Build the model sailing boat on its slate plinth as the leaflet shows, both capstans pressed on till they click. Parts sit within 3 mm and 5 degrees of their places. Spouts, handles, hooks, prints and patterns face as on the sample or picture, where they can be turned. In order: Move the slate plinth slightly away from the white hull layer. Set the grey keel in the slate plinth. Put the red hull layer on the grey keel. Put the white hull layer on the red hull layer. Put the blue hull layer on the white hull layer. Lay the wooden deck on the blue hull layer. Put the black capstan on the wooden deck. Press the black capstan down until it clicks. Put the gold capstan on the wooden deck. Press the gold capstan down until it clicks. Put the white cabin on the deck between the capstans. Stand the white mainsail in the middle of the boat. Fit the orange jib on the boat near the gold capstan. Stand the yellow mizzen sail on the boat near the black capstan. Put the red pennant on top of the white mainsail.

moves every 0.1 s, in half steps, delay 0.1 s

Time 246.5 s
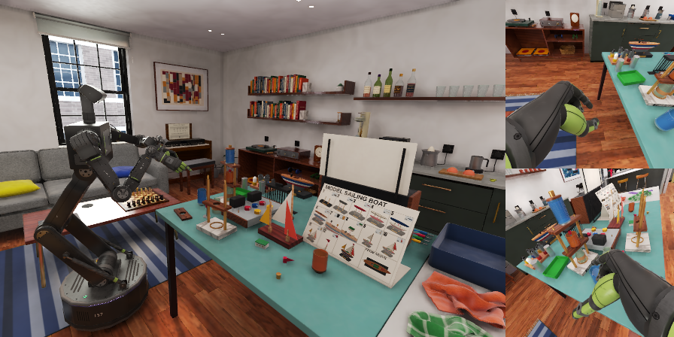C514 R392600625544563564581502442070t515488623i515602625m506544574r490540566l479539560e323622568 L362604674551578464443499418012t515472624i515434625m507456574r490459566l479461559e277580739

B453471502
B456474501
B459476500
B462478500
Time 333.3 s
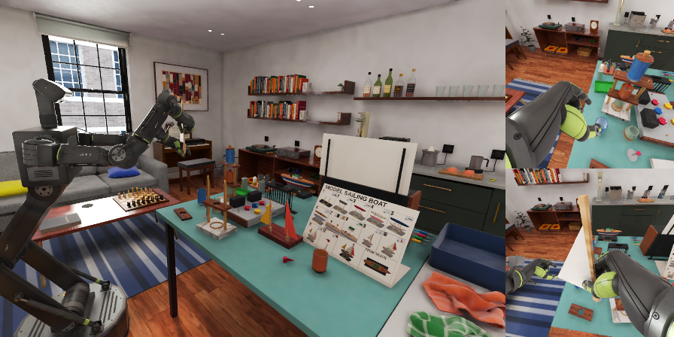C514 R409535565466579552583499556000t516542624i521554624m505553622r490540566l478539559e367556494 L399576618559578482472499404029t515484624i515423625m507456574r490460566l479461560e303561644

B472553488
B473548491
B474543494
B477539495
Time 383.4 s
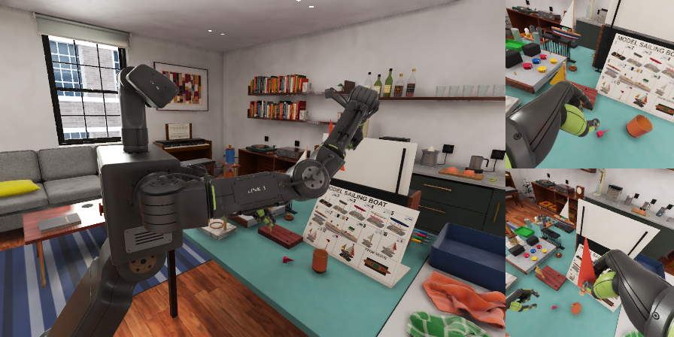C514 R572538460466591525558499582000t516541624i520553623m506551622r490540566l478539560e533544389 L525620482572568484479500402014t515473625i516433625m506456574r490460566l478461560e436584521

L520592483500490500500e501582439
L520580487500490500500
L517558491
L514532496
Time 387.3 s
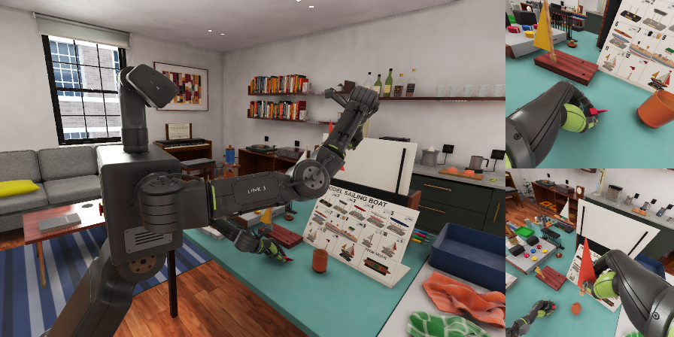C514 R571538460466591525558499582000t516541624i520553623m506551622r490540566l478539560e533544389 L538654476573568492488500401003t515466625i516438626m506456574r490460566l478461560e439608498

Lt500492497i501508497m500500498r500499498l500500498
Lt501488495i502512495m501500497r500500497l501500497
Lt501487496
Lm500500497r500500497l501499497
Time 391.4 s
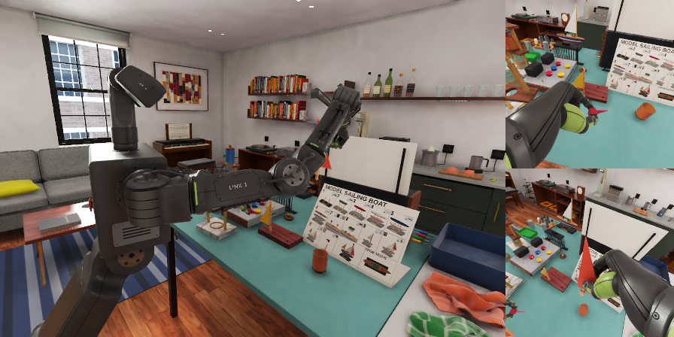C514 R560538466467591526559499581000t516541624i520553623m506551622r490540566l478539560e523544394 L498603480564575481471501404002t516465624i516440625m507455562r490458556l478458551e423590526

B483537495
B481541495
B480545494
B478548493
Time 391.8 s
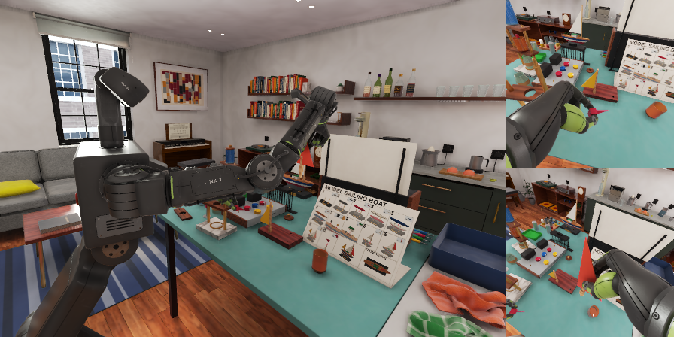C514 R546538473467591526560499580000t516541624i520553623m506551622r490540566l478539560e508544402 L483603488563575480469501405002t516465624i516440625m507455562r490458556l478458551e410590535

B477550493
B476553493
L498498498 B475556492
B473559491
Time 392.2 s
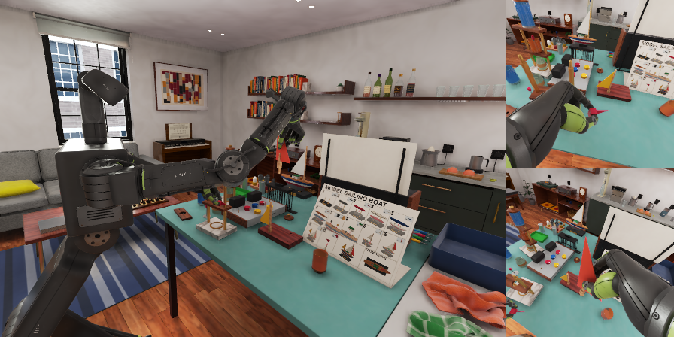C514 R526538484468591527562499579000t516541624i520553623m506551622r490540566l478539560e487544413 L464603500563575479467501406002t516465624i516440625m507455562r490458556l478458551e393590548

B473561491
B472563491
B471564491
B470566491
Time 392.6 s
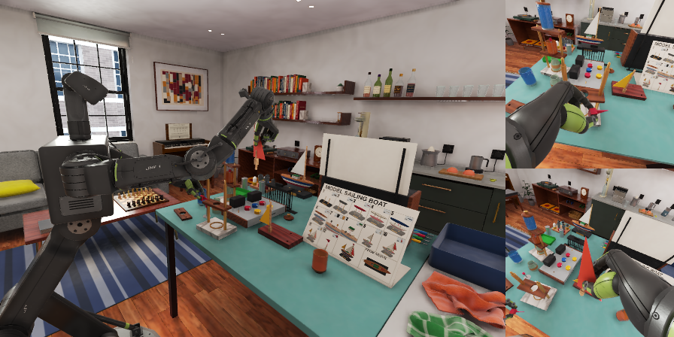C514 R503538497468591528564499577000t516541624i520553623m506551622r490540566l478539560e463544426 L442603515562575477465501407002t516465624i516440625m507455562r490458556l478458551e372590564

B470567491
B469567490
B469567490
B469568490
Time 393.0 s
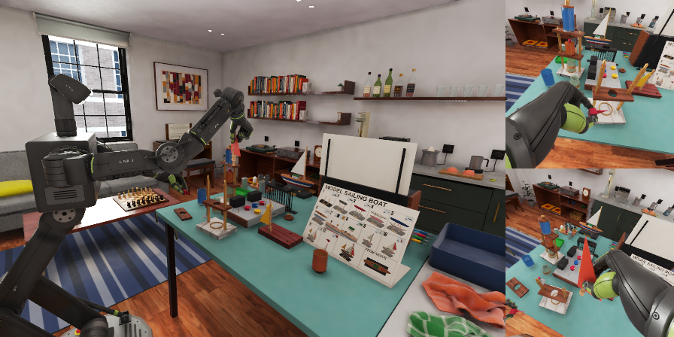C514 R479538512469591529566499575000t516541624i520553623m506551622r490540566l478539560e436544442 L418603532562575475462500408002t516465624i516440625m507455562r490458556l478458551e350590583

B469569491
B470568490
B470567490
B470567490
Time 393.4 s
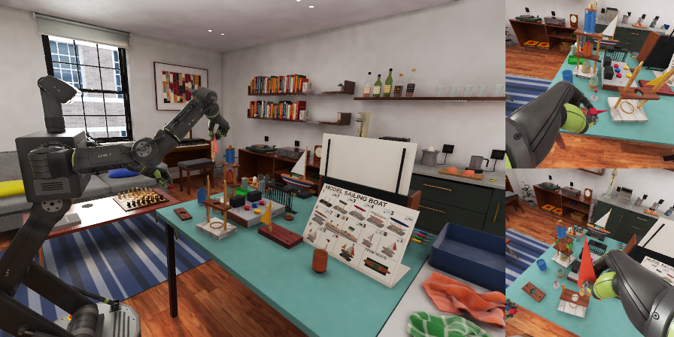C514 R454538527470591530568499573000t516541624i520553623m506551622r490540566l478539560e410544459 L394603549561575473459501409002t516465624i516440625m507455562r490458556l478458551e327590602

B470565491
B471564491
B472562492
B473560492
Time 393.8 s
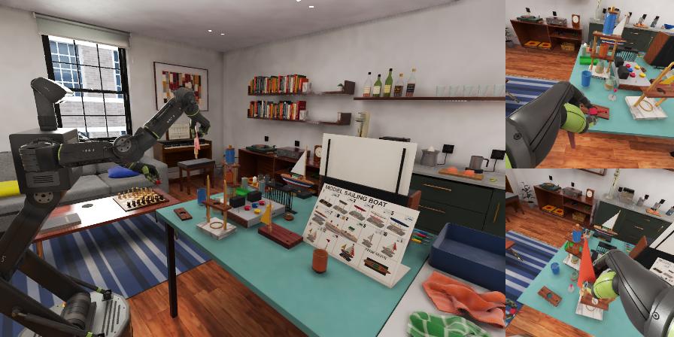C514 R431538543471591531571499571000t516541624i520553623m506551622r490540566l478539560e385544476 L371603567560574471456501410002t516465624i516440625m507455562r490458556l478458551e307590622

B473558492
B474556492
B476554492
B478550492
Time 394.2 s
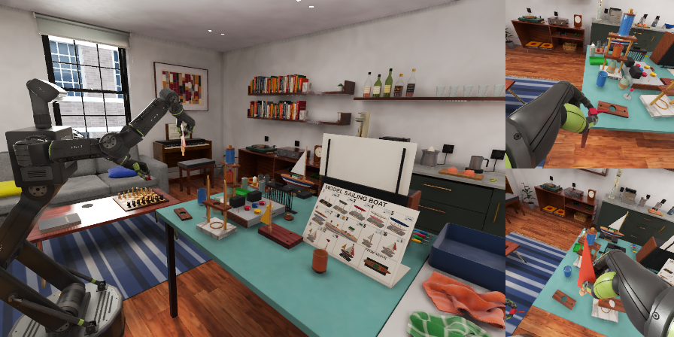C514 R411537558472591531572499569000t516541624i520553623m506551622r490540566l478539560e363544493 L352603583560575470455500411002t516465624i516440625m507455562r490458556l478458551e288590640

B478550490
B480545494
B481541496
B482537496
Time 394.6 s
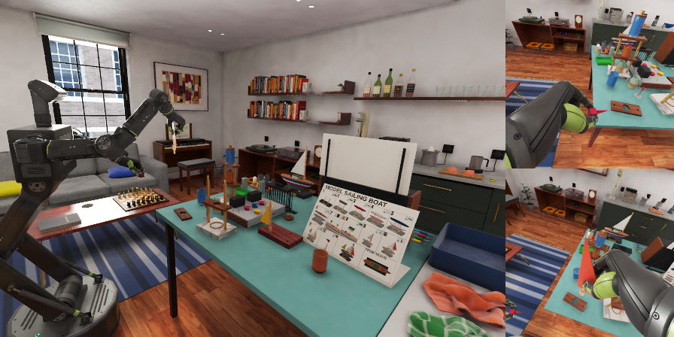C514 R396537570473591532574499568000t516541624i520553623m506551622r490540566l478539560e345545506 L337603596559574469452501412002t516465624i516440625m507455562r490458556l478458551e272590657

R505508493500500502500 B484532497
B486529498
B489525497
R503506534 B491522497
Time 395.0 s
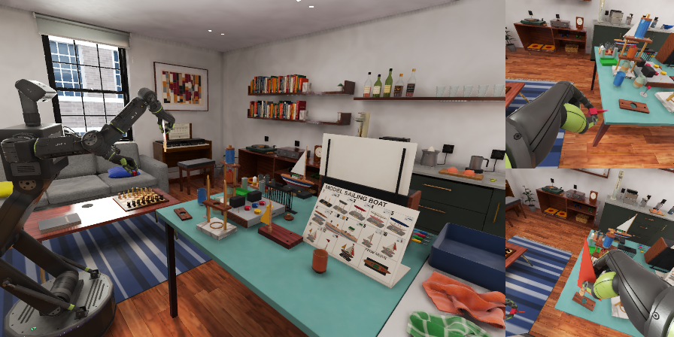C514 R384537575472590533574498567000t516541624i520553623m506551622r490540566l478539560e332544518 L326602602559575469451502413002t516465624i516440625m507455562r490458556l478458551e259590669

B493517497
B495512497
B497507497
hold
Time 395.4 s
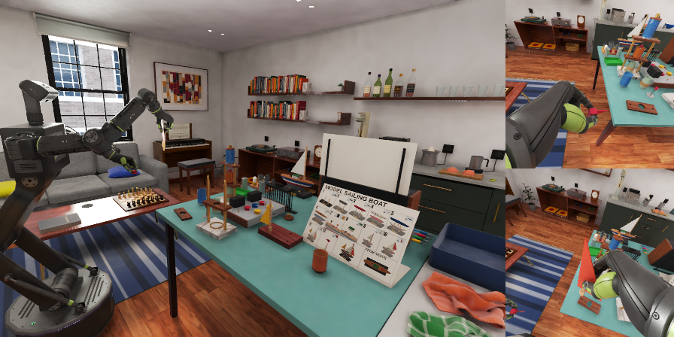C514 R379537583473591532575499566000t516541624i520553623m506551622r490540566l478539560e326543525 L321602610558574468451501413002t516465624i516440625m507455562r490458556l478458551e253590676

B500500500
B504502501
B508504501
R495500509 B512506501
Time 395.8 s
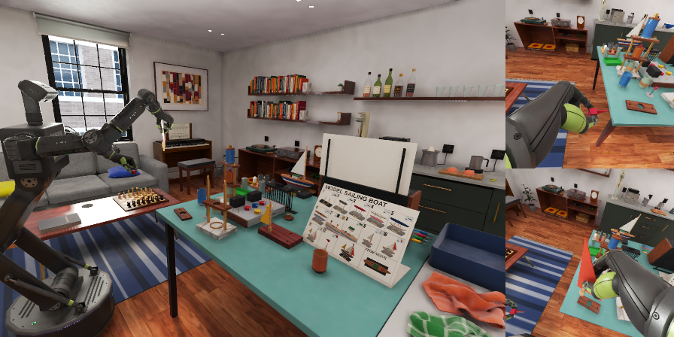C514 R380537583473590533575499566000t516541624i520553623m506551622r490540566l478539560e326543526 L322602610558575468451501413002t516465624i516440625m507455562r490458556l478458551e253590677

B515507502
B519509502
B523511502
B526512502
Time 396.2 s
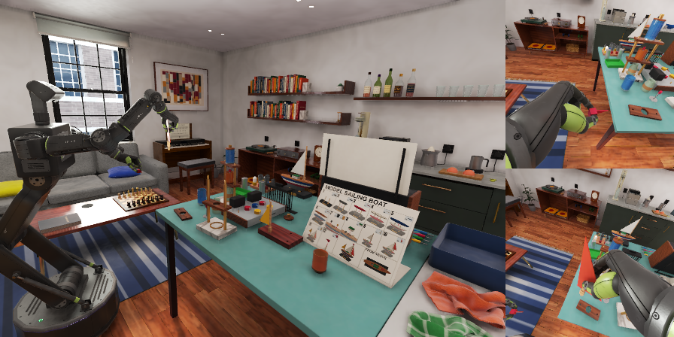C514 R385537590473591532575499567000t516541624i520553623m506551622r490540566l478539560e331543532 L327602616558575468451501413002t516465624i516440625m507455562r490458556l478458551e257590682

B529513503
B532515504
B535517504
B539518504
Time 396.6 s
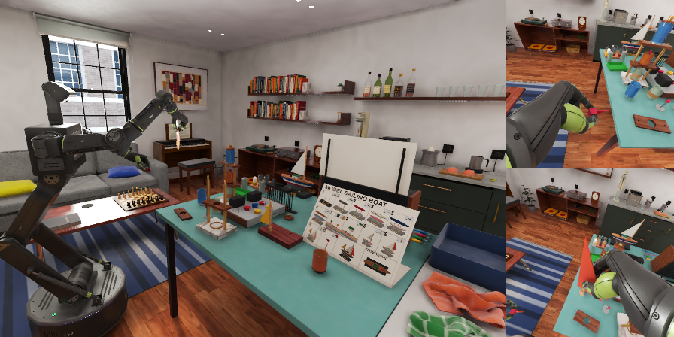C514 R395537602472591532574499567000t516541624i520553623m506551622r490540566l478539560e341543542 L337602628559575469452501412002t516465624i516440625m507455562r490458556l478458551e266590693

B541519504
B543520504
B546522505
B549523505
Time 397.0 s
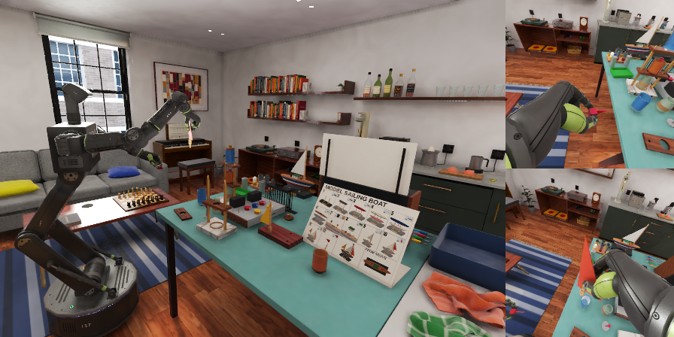C514 R409537618472591532573499568000t516541624i520553623m506551622r490540566l478539560e355543558 L350602644559575469453501412002t516465624i516440625m507455562r490458556l478458551e278590707

B550524505
B552525505
B553525506
B555526506
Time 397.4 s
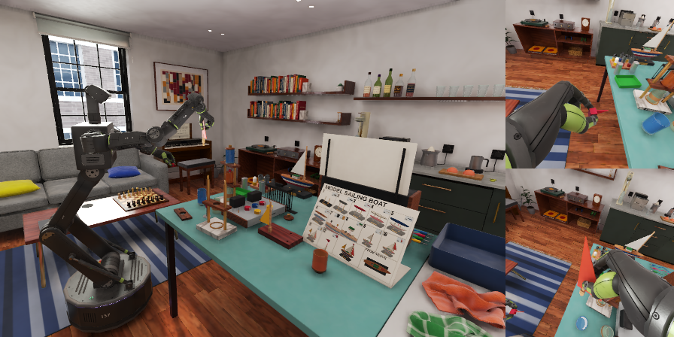C514 R426537639471591531572499569000t516541624i520553623m506551622r490540566l478539560e372543577 L366603664560575470455501411002t516465624i516440625m507455562r490458556l478458551e293590725

B556526506
B558527506
B558527506
B558527506
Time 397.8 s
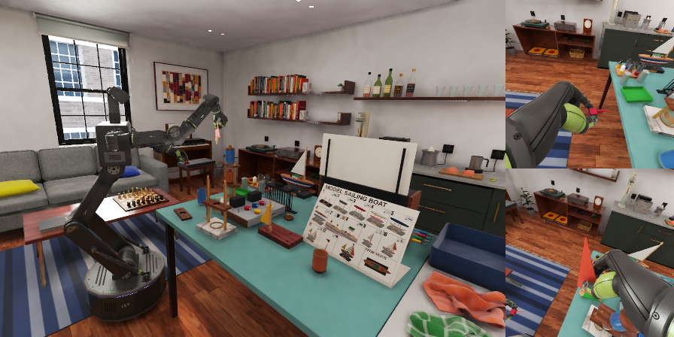C514 R444537662471591531571499571000t516541624i520553623m506551622r490540566l478539560e391543599 L384603686560575471456501410002t516465624i516440625m507455562r490458556l478458551e309590746

B558527506
B559528506
B559528506
B558527506
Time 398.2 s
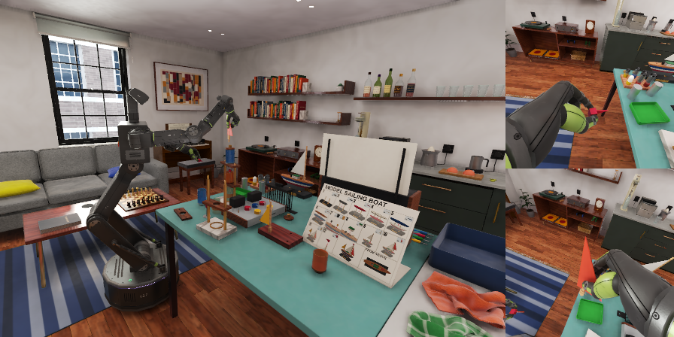C514 R461537686470591530569499572000t516541624i520553623m506551622r490540566l478539560e410543622 L401602709561575472458501409002t516465624i516440625m507455562r490458556l478458551e325590768

B557527506
B557527505
B555526505
B554525506
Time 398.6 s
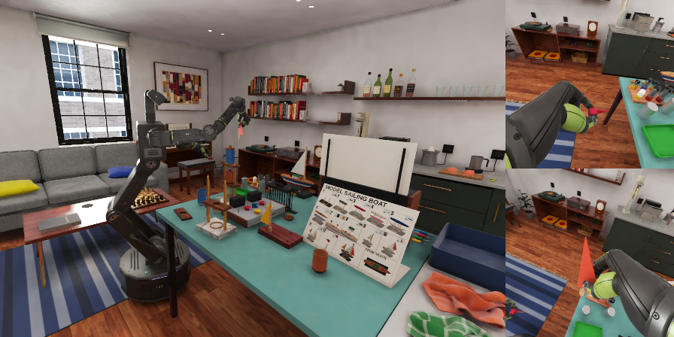C514 R479537710470591530568499573000t516541624i520553623m506551622r490540566l478539560e428543646 L418603732561575473459501409002t516465624i516440625m507455562r490458556l478458551e341590789

B552524506
B550523505
B547522504
B545521504
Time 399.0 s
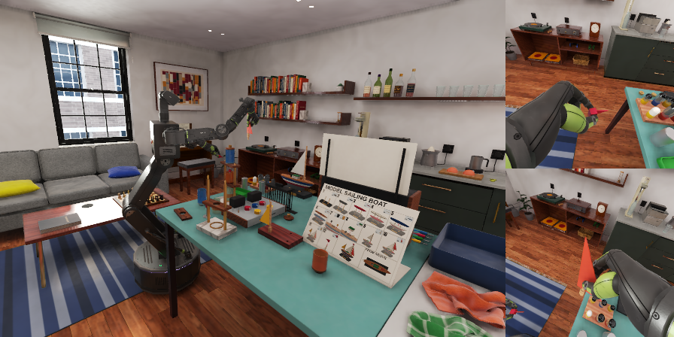C514 R494537732469591529567499574000t516541624i520553623m506551622r490540566l478539560e445543667 L433603753561575474461501408002t516465624i516440625m507455562r490458556l478458551e355590809

B543521505
B541520505
B538518504
B535516503
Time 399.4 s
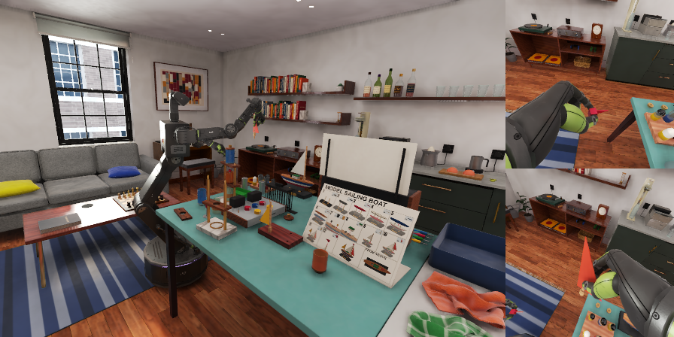C514 R506537751469591529566499575000t516541624i520553623m506551622r490540566l478539560e458543685 L445602770562575475462501407002t516465624i516440625m507455562r490458556l478458551e367590826

B531514503
B528513503
B525512503
B522510502
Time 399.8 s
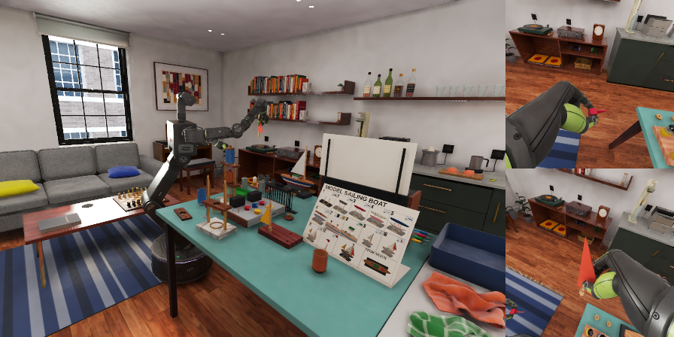C514 R514537764469591528565499576000t516541624i520553623m506551622r490540566l478539560e468543698 L453603782562575476463501407002t516465624i516440625m507455562r490458556l478458551e375590838

B519509501
B515508501
B511506500
B506504500
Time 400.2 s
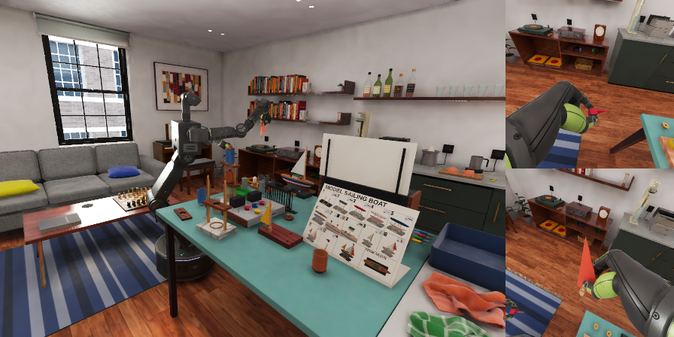C514 R520537772468591528565499576000t516541624i520553623m506551622r490540566l478539560e474544706 L458603790562575476464501407002t516465624i516440625m507455562r490458556l478458551e380590846

B503503500
hold
hold
hold
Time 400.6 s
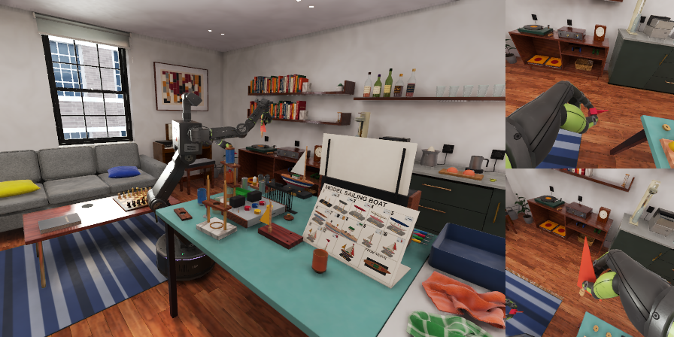C514 R520537773468591528565499576000t516541624i520553623m506551622r490540566l478539560e475544707 L458603791562575476464501407002t516465624i516440625m507455562r490458556l478458551e382590847

R494502499 L496500501 B500500500
B503498500
B511492500
B520485500
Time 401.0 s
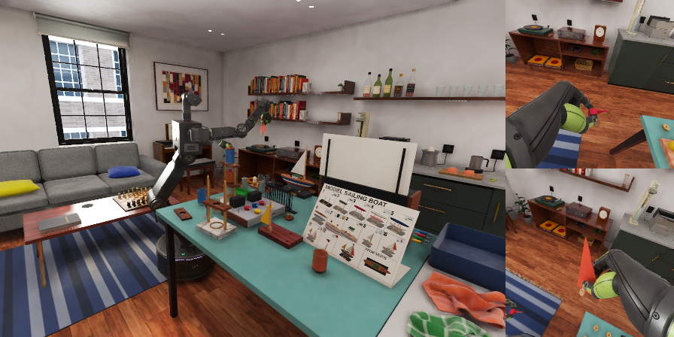C514 R520537772469591528565499576000t516541624i520553623m506551622r490540566l478539560e476544707 L459602791562574476464501407002t516465624i516440625m507455562r490458556l478458551e382590847

B530478502
B538471502
B544467502
B547464501
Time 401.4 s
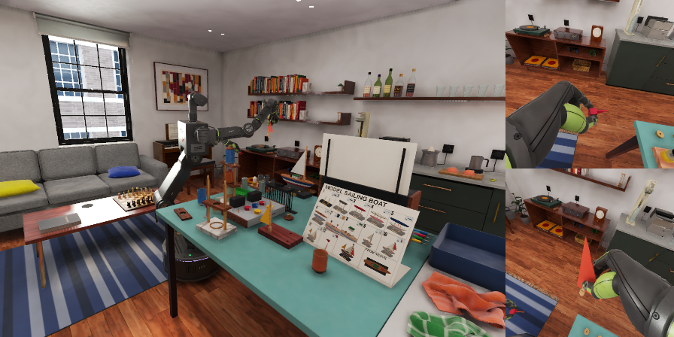C514 R537537770468591528565499576000t516541624i520553623m506551622r490540566l478539560e490543707 L476602789562575476464501407002t516465624i516440625m507455562r490458556l478458551e396590845

R494498501 B549463501
B550463501
B548465501
B545467500
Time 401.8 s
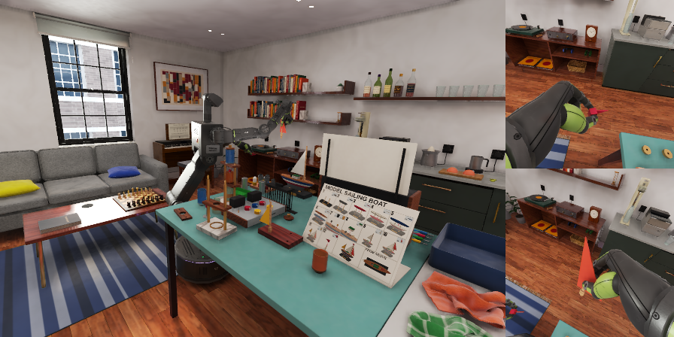C514 R564537767468591528564499577000t516541624i520553623m506551622r490540566l478539560e516543703 L503602785562575477464501407002t516465624i516440625m507455562r490458556l478458551e422590842

B539472500
B533476501
B525483501
B516490501
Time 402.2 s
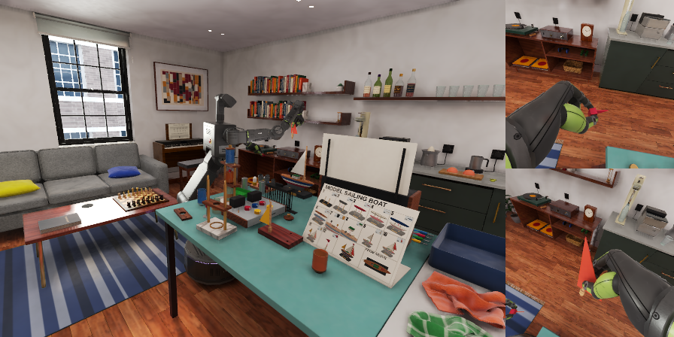C514 R586539768468591527564500577000t516541624i520553623m506551622r490540566l478539560e538544699 L524604786562575476464500407002t516465624i516440625m507455562r490458556l478458551e444590839

hold
hold
R483496495
hold
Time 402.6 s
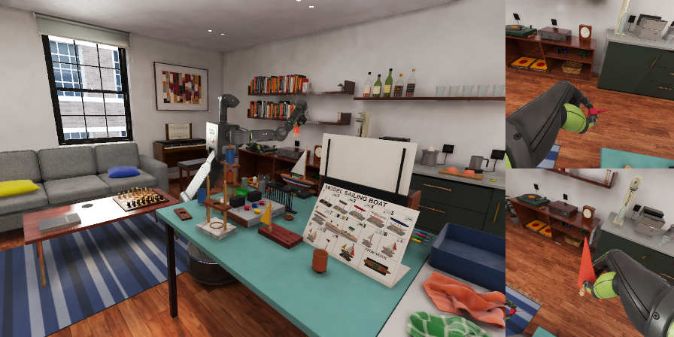C514 R588537762468591528565499576000t516541624i520553623m506551622r490540566l478539560e544546695 L525602781562575476464501407002t516465624i516440625m507455562r490458556l478458551e452590836

hold
R505508507
hold
hold
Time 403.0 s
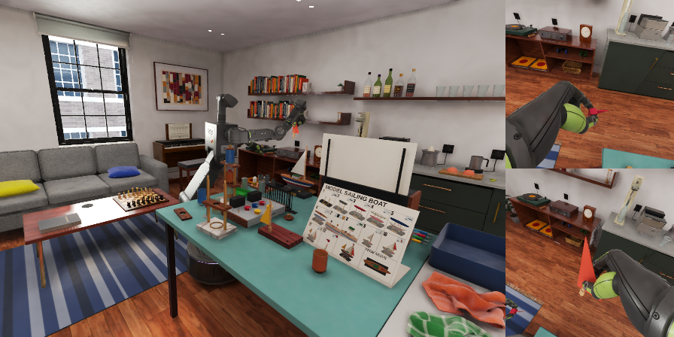C514 R587538765468591528564499577000t516541624i520553623m506551622r490540566l478539560e543545697 L526603783562575476464500407002t516465624i516440625m507455562r490458556l478458551e451590837

hold
hold
R499506492 L504502497500504500500
R513514482 L521506489500508500500
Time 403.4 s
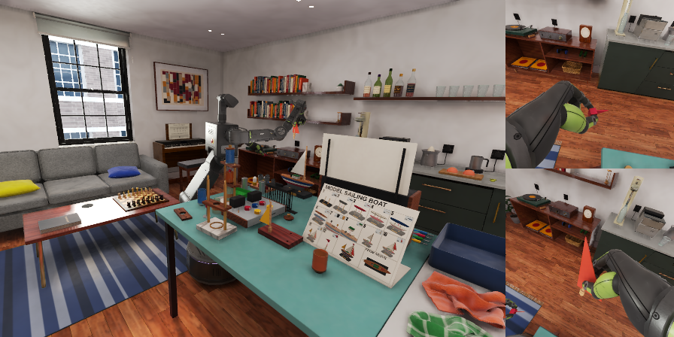C514 R587537764468591528564499577000t516541624i520553623m506551622r490540566l478539560e544545696 L526602782562575476464501407002t516465624i516440625m507455562r490458556l478458551e452590836

R530526461 L541512475500516500500
R542538443500498500500 L557516465500522500500
R544546428 L570516455500528500500e548490470
R536550419500498500500 L577518451500532500500e552486468
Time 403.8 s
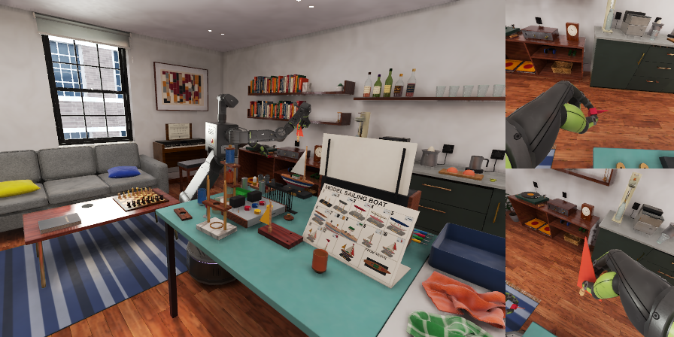C514 R596543754468591527564499577000t516541624i520553623m506551622r490540566l478539560e544547692 L536605776558575468452500412002t516465624i516440625m507455562r490458556l478458551e455590834

R527552413 L581520451500532500500e555488461
R516552410500498500500 L581518451498532500500e556490455
R510552407 L583518449498534500500e559488448
R506552406500498500500 L583518449500534498500e562486442
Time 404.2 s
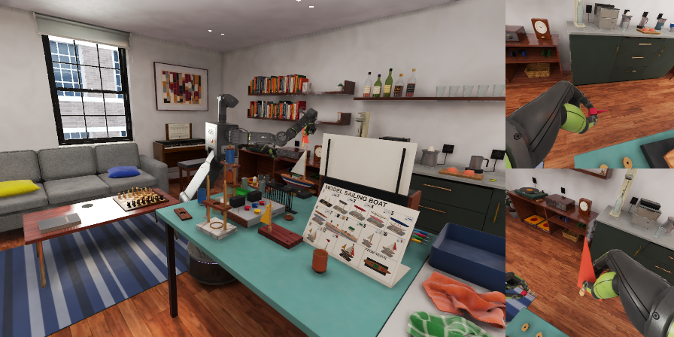C514 R603555735467591527563499578000t516541624i520553623m506551622r490540566l478539560e545553681 L555609764548575455432499426002t516465624i516440625m507455562r490458556l478458551e463588829

R504552406 L581518449500532498500e565482435
R502550409500496500500 L581518451498532500500e568478427
R502548411500496498500 L581518449498532500500e568474417
R500546411499496496500 L579520449500532500500e570466406
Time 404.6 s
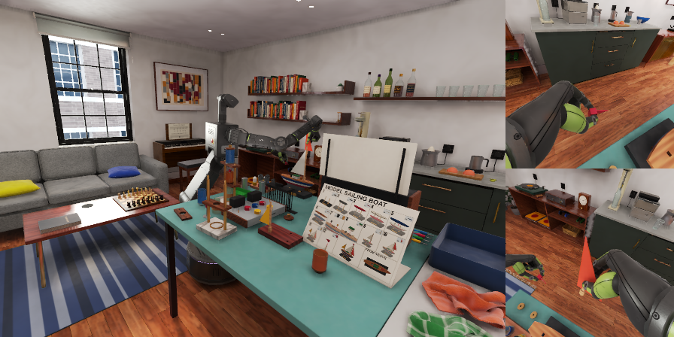C514 R607567714466590526562500579000t516541624i520553623m506551622r490540566l478539560e544561668 L573613753535576445416498445002t516465624i516440625m507455562r490458556l478458551e473584820

R499544413499496496500 L570518453500530500500e567456400
R497544413499496496500 L561512460500526498500e562458393
R489540415499494494500 L540504473500518498500
R481540416 L520502485500510498500
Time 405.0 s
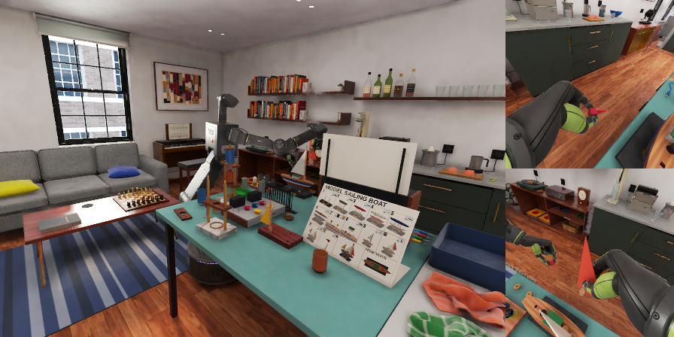C514 R610578693465590526560501580000t516541624i520553623m506551622r490540566l478539560e541563658 L589617742522576438407498464002t516465624i516440625m507455562r490458556l478458551e484577806

R471538419 L501500494500504498500
R461538421499496494500
R455542434
R456544452
